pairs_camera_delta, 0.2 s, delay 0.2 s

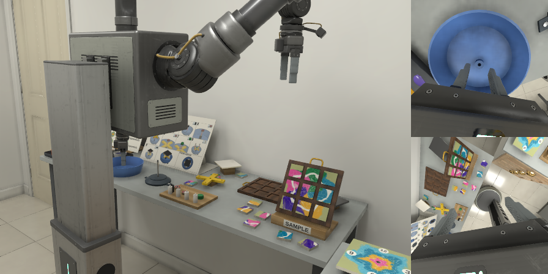R 252 -182 1058, -2 97 24, 1 24 -97, 110. L -417 127 1768, -2 97 24, 19 24 -95, 41. Base. Camera 1415, 2 -97 -24

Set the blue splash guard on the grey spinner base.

R: position x=+0 y=+0 z=+0 | L: position x=-1 y=+33 z=+8 rotation rx=+0.2 ry=+0.0 rz=-0.1 | base forward=+0 left=+0 turn_left=+0.0
